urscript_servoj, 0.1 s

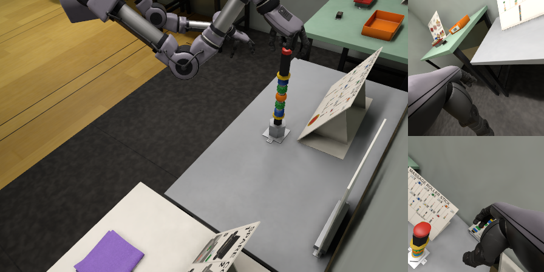R joints 38 20 102 -3 -109 30, 561 -441 1195, 0 0 -100, 77 -64 0, 65, tips 15 7 124, 24 87 125, 5 87 125, -11 40 66, -27 37 59. L joints 24 -10 52 -15 -40 10, 613 171 807, 0 0 -100, -100 0 0, 96, tips 15 12 123, 26 -105 124, 5 -106 125, -16 -106 122, -40 -102 103. Torso joints 568. Base. Camera 194 -1187 1705, 8 68 -73, 97 -21 -8
servoj([0.6682, 0.3456, 1.7787, -0.0555, -1.9088, 0.5220]) # right
rq_move(83) # right
set_thumb([0.015, 0.007, 0.124]) # right
set_index([0.024, 0.087, 0.125]) # right
set_middle([0.005, 0.087, 0.125]) # right
set_ring([-0.011, 0.040, 0.066]) # right
set_little([-0.027, 0.037, 0.059]) # right
servoj([0.4273, -0.1772, 0.9064, -0.2703, -0.7026, 0.1697]) # left
rq_move(0) # left
set_thumb([0.015, 0.012, 0.123]) # left
set_index([0.026, -0.105, 0.124]) # left
set_middle([0.005, -0.106, 0.125]) # left
set_ring([-0.016, -0.106, 0.122]) # left
set_little([-0.040, -0.102, 0.103]) # left
set_torso([0.568])
set_base([0.000, 0.000, 0.0000])

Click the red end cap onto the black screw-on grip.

halt
